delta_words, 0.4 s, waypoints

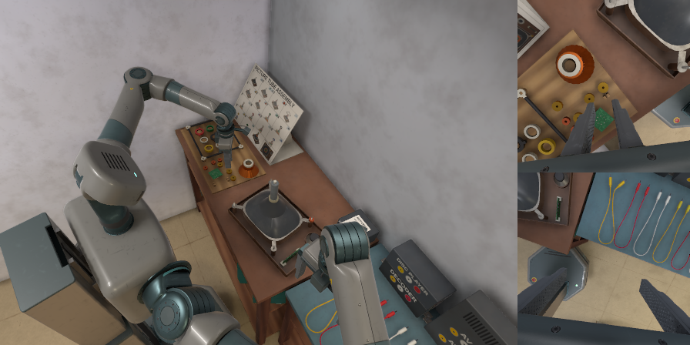R 160 765 269, 0 100 0, 63 0 -78, 128. L -112 1015 923, 1 100 0, -6 0 -100, 30. Base. Camera 1144, 1 76 65, 100 -2 0

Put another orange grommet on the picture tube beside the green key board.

R right 0 tipaway 0 L left 115 down 75 away 60 ccw 3 B500500500
